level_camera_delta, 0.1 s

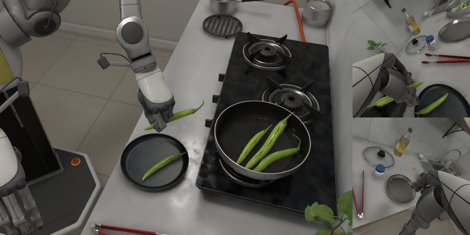R -277 556 308, 0 100 0, 47 0 -88, 104, tips 9 -10 133, 25 112 135, 7 113 135, -11 113 131. L -51 639 559, 2 100 -6, -55 6 83, 0, tips 18 -39 122, 19 -61 123, 7 -48 68, -11 -47 61. Camera 835, 0 74 68, 100 -1 0

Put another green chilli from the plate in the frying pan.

R501500500500500500500 L546472492501491501500t501488495i502509495m500500500r500500500
